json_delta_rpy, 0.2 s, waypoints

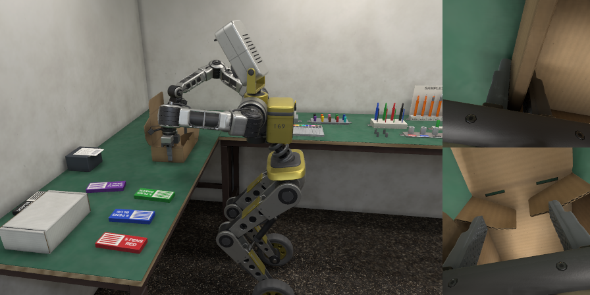R 457 -155 843, 1 0 -100, -100 1 -1, 73. L 434 54 785, 2 0 -100, 0 -100 0, 15. Base. Camera -62 1448 1432, 16 -91 -38, -99 -17 -3

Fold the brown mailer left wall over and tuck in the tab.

{"right": {"position": {"x": -3.0, "y": -0.7, "z": -8.8}, "rotation": {"roll": -0.1, "pitch": 1.3, "yaw": 0.3}}, "left": {"position": {"x": 19.9, "y": -0.1, "z": 9.6}, "rotation": {"roll": 0.7, "pitch": -24.4, "yaw": -0.2}}, "base": {"forward": 0.1, "left": 0.0, "turn_left": 0.0}}
